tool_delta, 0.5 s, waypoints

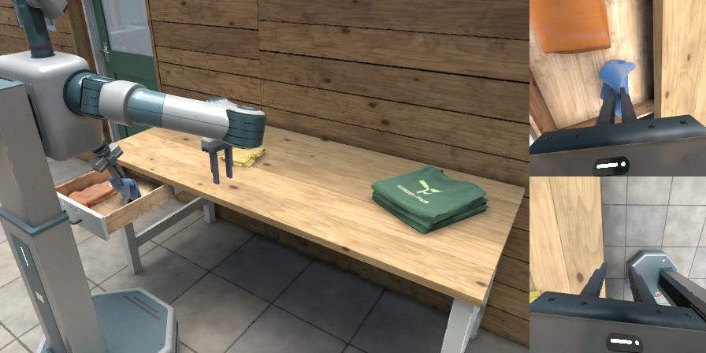R -171 707 1327, 0 100 -1, -70 -1 -71, 50. L -644 857 1598, 21 94 28, 56 -34 76, 12. Base. Camera 1648, -1 47 88, 100 3 0

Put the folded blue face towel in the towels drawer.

R500500500 L501416526495500500496 B500500500
